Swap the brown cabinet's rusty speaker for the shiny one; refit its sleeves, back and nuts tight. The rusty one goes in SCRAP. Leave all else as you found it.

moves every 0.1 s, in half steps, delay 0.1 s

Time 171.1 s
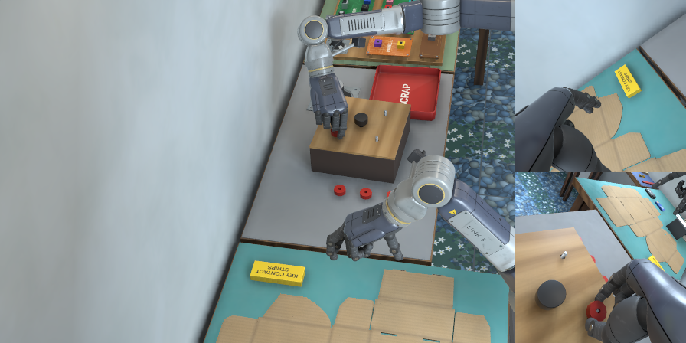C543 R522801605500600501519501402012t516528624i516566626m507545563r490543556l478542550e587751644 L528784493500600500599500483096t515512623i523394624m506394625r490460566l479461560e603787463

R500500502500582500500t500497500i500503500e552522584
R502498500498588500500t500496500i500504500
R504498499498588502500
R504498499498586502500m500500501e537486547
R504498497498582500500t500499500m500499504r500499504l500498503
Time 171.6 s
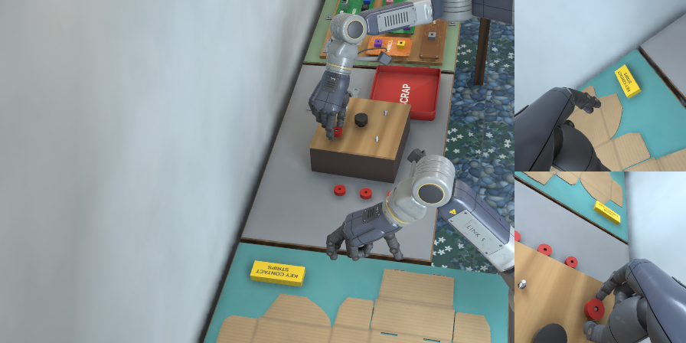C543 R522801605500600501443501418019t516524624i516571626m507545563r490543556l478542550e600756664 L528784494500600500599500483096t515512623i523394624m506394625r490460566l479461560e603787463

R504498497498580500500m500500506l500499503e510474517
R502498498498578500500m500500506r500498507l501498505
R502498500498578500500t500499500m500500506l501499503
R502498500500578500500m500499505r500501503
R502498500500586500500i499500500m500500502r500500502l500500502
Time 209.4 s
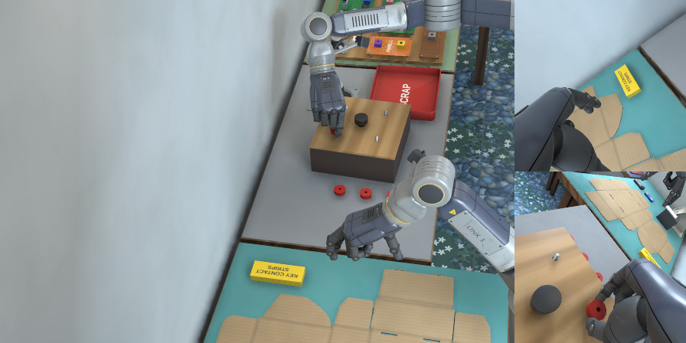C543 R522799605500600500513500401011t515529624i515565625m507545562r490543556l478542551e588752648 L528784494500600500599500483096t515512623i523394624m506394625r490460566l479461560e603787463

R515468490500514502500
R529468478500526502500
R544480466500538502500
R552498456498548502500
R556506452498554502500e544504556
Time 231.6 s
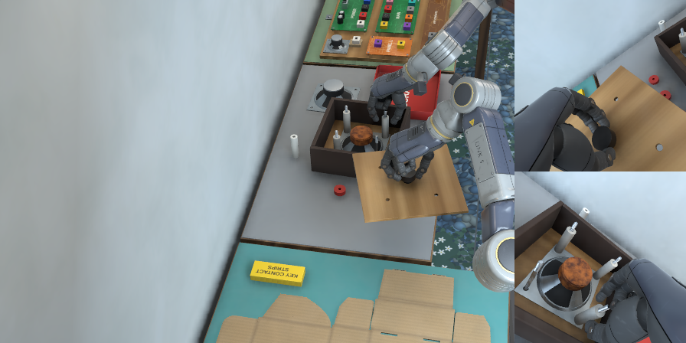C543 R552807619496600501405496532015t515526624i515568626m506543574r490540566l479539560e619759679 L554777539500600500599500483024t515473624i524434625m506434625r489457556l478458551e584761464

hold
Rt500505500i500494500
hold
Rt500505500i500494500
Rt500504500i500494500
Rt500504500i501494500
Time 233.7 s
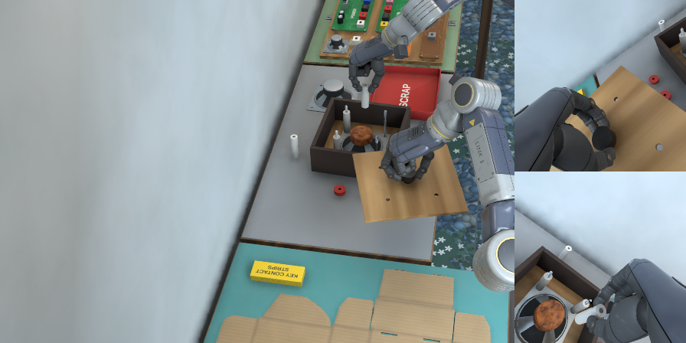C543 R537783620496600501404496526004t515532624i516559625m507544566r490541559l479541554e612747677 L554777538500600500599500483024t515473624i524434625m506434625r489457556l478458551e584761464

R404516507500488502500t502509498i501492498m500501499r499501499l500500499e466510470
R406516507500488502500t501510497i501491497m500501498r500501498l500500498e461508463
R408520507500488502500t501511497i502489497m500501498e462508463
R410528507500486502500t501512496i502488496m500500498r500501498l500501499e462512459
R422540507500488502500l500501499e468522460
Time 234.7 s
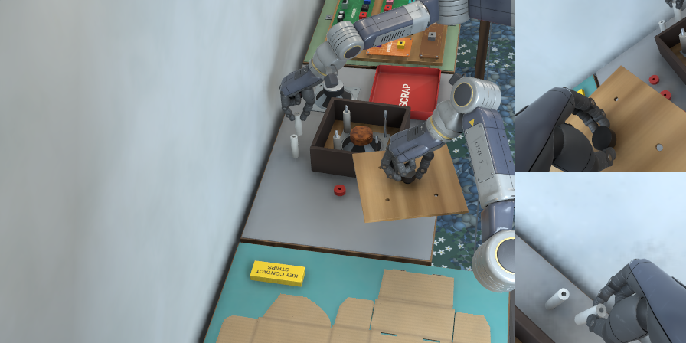C543 R499805623496600500401496510003t515533624i516558626m507545563r490543556l478542551e596755660 L554777538500600500599500483024t515473624i524434625m506434625r489457556l478458551e584761464

R504526501500500502500t501505499i500495499m500500501r500499501l501499501
R502518502m500499502r500499502l501499502
R502512500m500499503r500499503 Lt501479494i498512497
Ri501494498
hold
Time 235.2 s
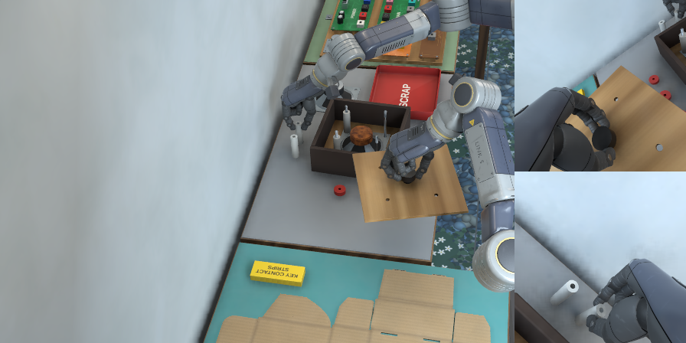C543 R499811623495600501401495510004t515533624i516559626m507544566r490542558l479541553e597760660 L554777538500600500599500483024t515473624i524434625m506434625r489457556l478458551e584761464

hold
Rt500503499i500497499
R502496500t500501500i500500501
Rt500499500i500502500
R502494500t500497500i500502500
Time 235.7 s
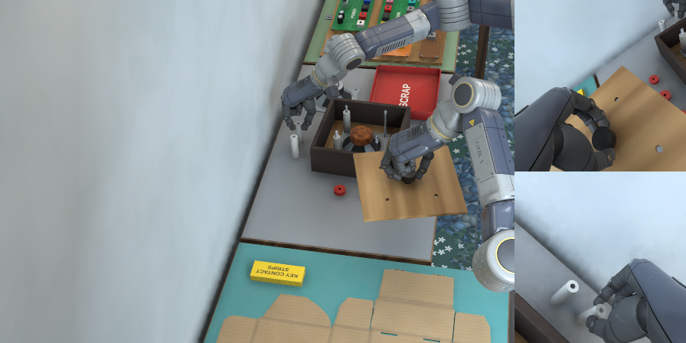C543 R500810623495600501401495511005t515532624i515560627m507544566r490542559l479541553e597760660 L554777538500600500599500483024t515473624i524434625m506434625r489457556l478458551e584761464

R502488502t500496500i499503499
R504478501t500493500i499509500m500500502r500499502l500499501
R510462501t500496500i500507500m500499503r500500502l500499504e499478506
R520448501500502500500m500498504r500500502l500499504e504472514
R547450506500510500500m500499504r500500502l500499504e520480529
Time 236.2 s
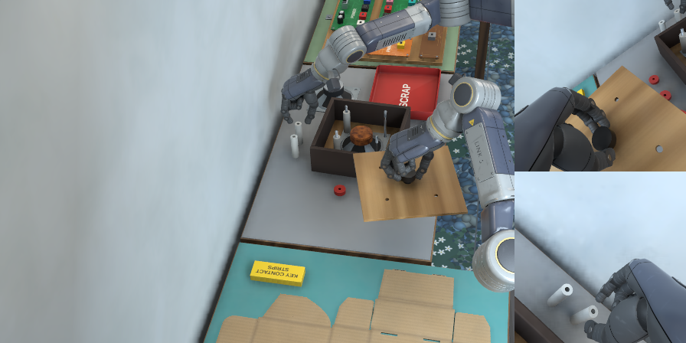C543 R501804623495600501401495511015t515525624i515568626m507543569r490541561l478540556e597757661 L554777538500600500599500483024t515473624i524434625m506434625r489457556l478458551e584761464

R576462512500516500500i500500499r500500502e532486542
R589470514500518500500m499500502r500500502e538492543
R588472512500518498500m499501502r500500502l501500501e538494537
R576476510500516498500e530492528
R562480510500514498500r500500502e523492521
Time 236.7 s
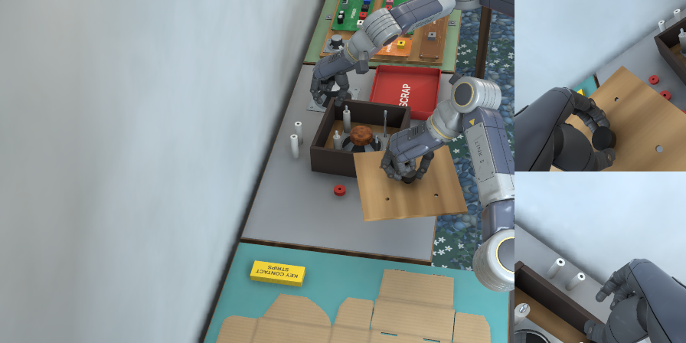C543 R521794626495600501403495525015t515525624i515568625m506543573r490541564l479539559e607753672 L554777539500600500599500483024t515473624i524434625m506434625r489457556l478458551e584761464

R545488506500510498500m500501501r500499501e516496514
R527492502r500499501e507498505
R512496502500502498500m500500501e500496500
hold
hold
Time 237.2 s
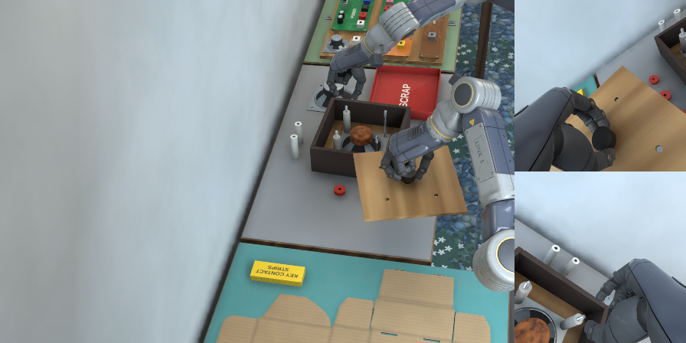C543 R529792627496600501405496532016t515525624i515569625m506543574r490540566l479539559e611752676 L554777539500600500599500483024t515473624i524434625m506434625r489457556l478458551e584761464

hold
R504508497
R504518497
R502534500
R502546500 Lt503479494i498512496
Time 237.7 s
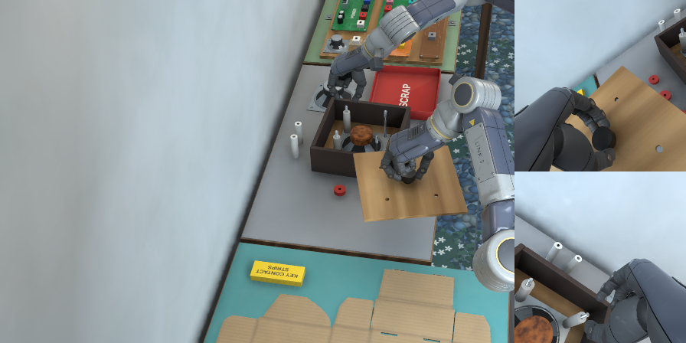C543 R530795627496600501405496532016t515525624i515569625m506543574r490540566l479539559e611753675 L554777539500600500599500483024t515473624i524434625m506434625r489457556l478458551e584761464

R502546498500500502500
R502540500e504516499
R502532500
R502522500
R504510499
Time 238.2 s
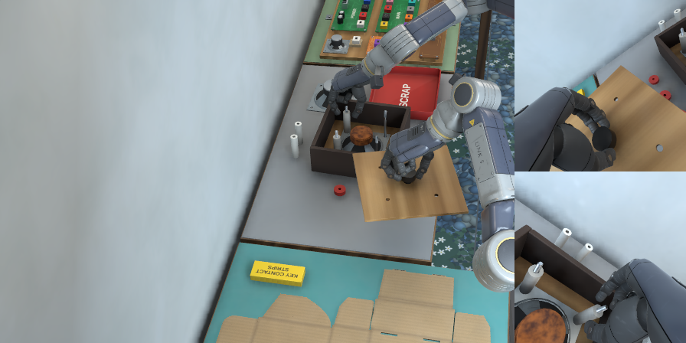C543 R530806627496600502405495532016t515525624i515569625m506543574r490540566l479539559e612759675 L554777539500600500599500483024t515474624i524435625m506434625r489457556l478458551e584761464

hold
R502498500
hold
Rt500504500i500497500
Rt500505500
Rt500505500i500496500
Rt500505500i500496500
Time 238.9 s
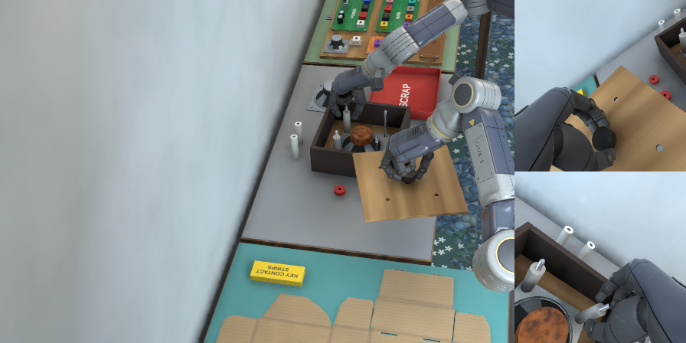C543 R530807627496600501405496532012t515528624i516567625m506543574r490540566l479539559e613760675 L554777539500600500599500483024t515474624i524435625m506434625r489457556l478458551e584761464

Rt500504500i500496500
Rt500504500i500496500
Rt500504500i500496500
Rt500501500i500499500
Rt500504498i500496498m500500499
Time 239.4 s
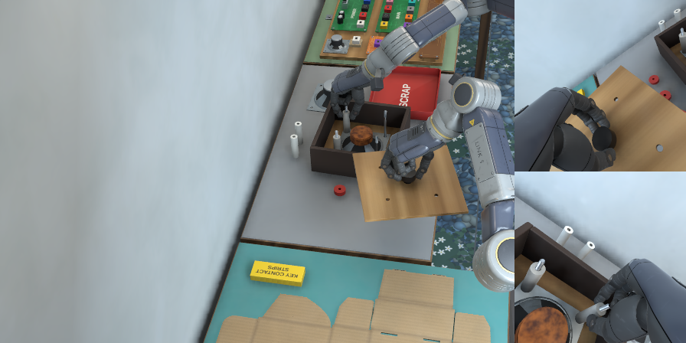C543 R530807627496600501405496532004t515533625i516562626m506543574r490540566l479539559e613760675 L554777539500600500599500483024t515474624i524435625m506434625r489457556l478458551e584761464

Rt500506498i500494498m500500497r500500497l500500498
R502498500t500507498
R502488500t500507498i501494499m500500497r500500497l501500497
R502472500m500500497r500500497
R502450500m500500497l500500498
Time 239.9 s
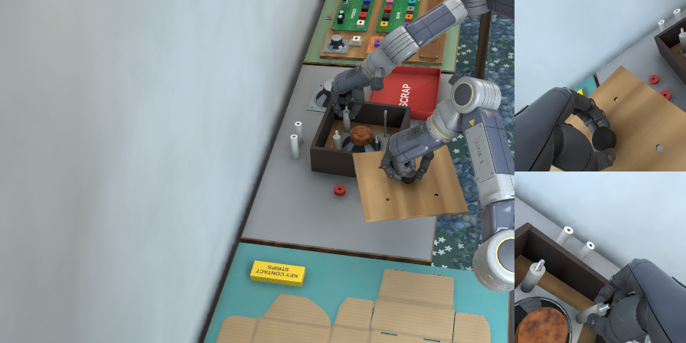C543 R530806627496600501405495532003t515534624i515561625m506544572r490540563l479539557e612759675 L554777539500600500599500483024t515474624i524435625m506434625r489457556l478458551e584761464

R502430500t501507498i501494498m500500497r500500497l500500498e490462501
R502416500t501508498m500500497l500501498e490450503
R498416500500498500500m500500497r499501498l500501498
R471444510500494500500i501493498m500500497r499501498
R440480520500488500500m500500497l500501498
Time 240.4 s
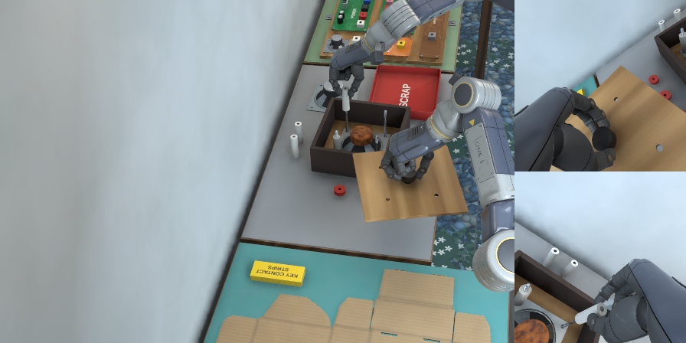C543 R529788627496600502405495531002t515535624i516561625m506544567r490541559l479540553e610749675 L554777539500600500599500483024t515474624i524435625m506434625r489457556l478458551e584761464

R419512526500484500500t501508498i501492498m500501498r500501498
R413534526500482500500t501509497i501491497m500501498l500501499e472514474
R421550525500484502500t501510497i501490497r500501499l500501499e472518472
R436562521500488502500t501511497r500502499e478528473
R465572513500492502500e487536480
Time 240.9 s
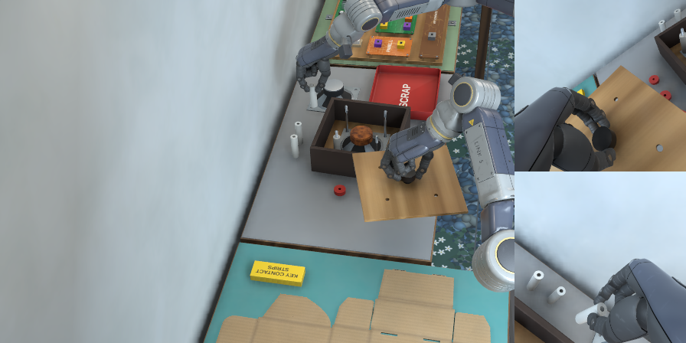C543 R508791633496600501402496518002t515535624i516561625m506545563r490542556l478541551e604751669 L554777539500600500599500483024t515474624i524435625m506434625r489457556l478458551e584761464

R489574506e498540488
R500558502e503534494
R502538500e501518496
R502526500
R502518500
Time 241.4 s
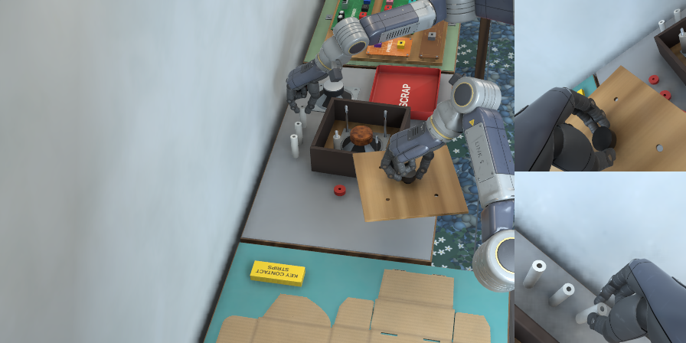C543 R503808635496600501401496514002t515536624i516561625m506545563r490543556l478542551e603759666 L554777539500600500599500483024t515474624i524435625m506434625r489457556l478458551e584761464

R502508500
hold
hold
Rt500507498i501492498
Rt500503499i500497499
R502496500t500499500i500501500
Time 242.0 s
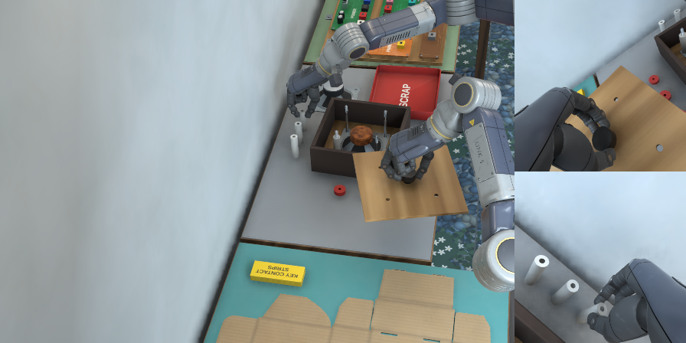C543 R503811635495600501401495514003t515535624i515561625m506545563r490543556l478542551e603760666 L554777539500600500599500483024t515474624i524435625m506434625r489457556l478458551e584761464

R502494500t500498500i500502500
R502486500t500497500i500503500
R504474497t501496500i500504500
R511458490500502500500t500493500i499505500m500499505r500498504l500498504
R519446475500506500500t500494500i500503500m500499504r500499503l500499503
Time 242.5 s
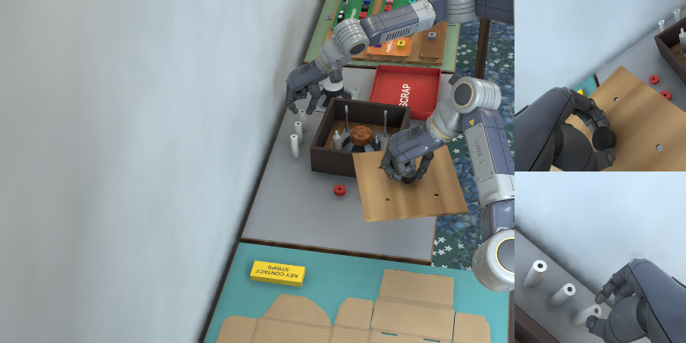C543 R503807634495600501401495514009t515531624i515566625m506545563r490543556l478542551e603759666 L554777539500600500599500483024t515474624i524435625m506434625r489457556l478458551e584761464

R533452449500508500500m500499507r500498506l501498505
R546466425500512500500t500498500m500500505r500499504l501500503e486482490
R551472416500514500500m500501504r500500504l500500503e482480484
R553474416500514498500m500500502r500500502l500500502e477484477
R548478427500512498500m500500502r500500502e474488471
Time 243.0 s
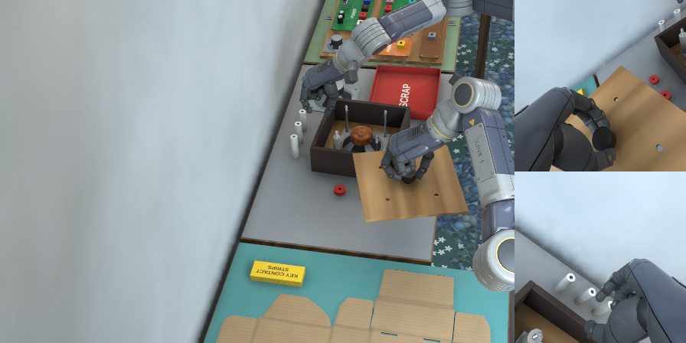C543 R514796617495600501403495525015t515526624i515568626m506544571r490541563l478540557e600753665 L554777538500600500599500483024t515474624i524435625m506434625r489457556l478458551e584761464

R540480438500510500500m500500502r500500502l500500501e476492471
R528486458500506500500m500500502r500500502l500500501e483490480
R517492475500504498500r500499501e488492486
R509496489r500499501e493496491
Re497500496
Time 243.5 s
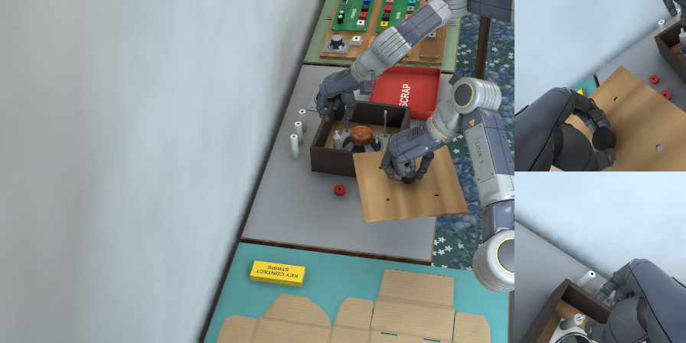C543 R522792604496600501405496532015t515525624i515568625m506543574r490540566l478540559e595751660 L554777538500600500599500483024t515474624i524435625m506434625r489457556l478458551e584761464

Rl501499501
hold
R502500502
R502508502
R502518502
R502534502
R502546502
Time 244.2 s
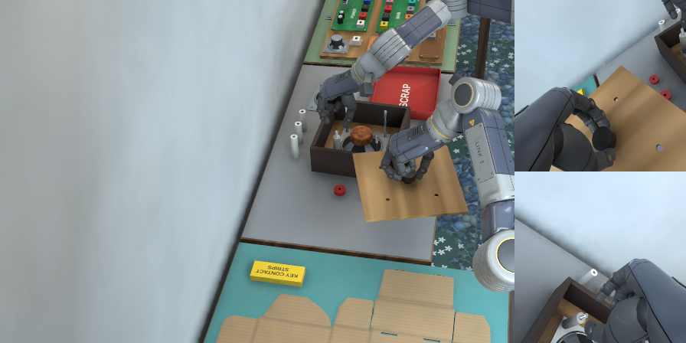C543 R522794604496600501405496532015t515525624i515568625m506543574r490540566l479539560e595752659 L554777538500600500599500483024t515474624i524435625m506434625r489457556l478458551e584761464

R502546502
R504542501
R504532499 Lt502478493i497512496m501509496
R502522500e502506500
hold
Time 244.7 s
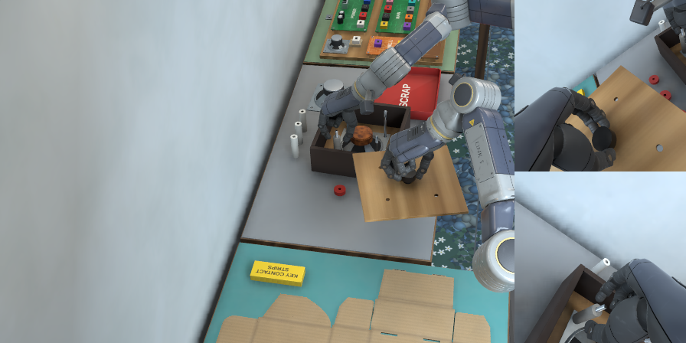C543 R522806604496600501405496532015t515525624i515568625m506543574r490540566l479539560e597759659 L554777538500600500599500483024t515474624i524435625m506434625r489457556l478458551e584761464

hold
hold
Rt500504500i500496500
Rt500505500i500495500
R502500500t500505500i500495500
Rt500505500i500495500
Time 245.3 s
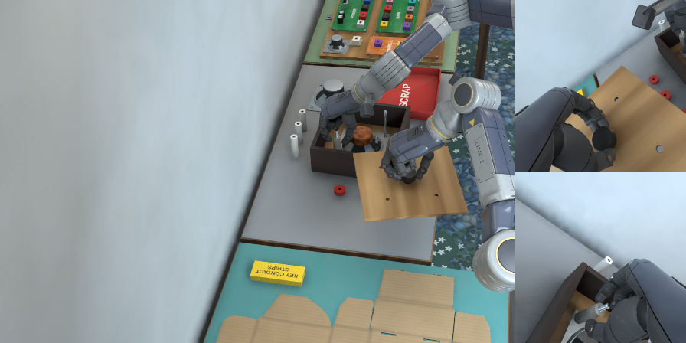C543 R522807604496600501405496532011t515528624i516565626m506543574r490540566l479539560e597758659 L554777538500600500599500483025t515474624i523434625m507434624r489457556l478458551e584761464

Rt500504500i500495500
Rt500504500i500494500
Rt500503499i500496499
Rt500507497i501493497m500500498r500500498l500501498
Rt501512496i502489496m500500497r500500497l501500497
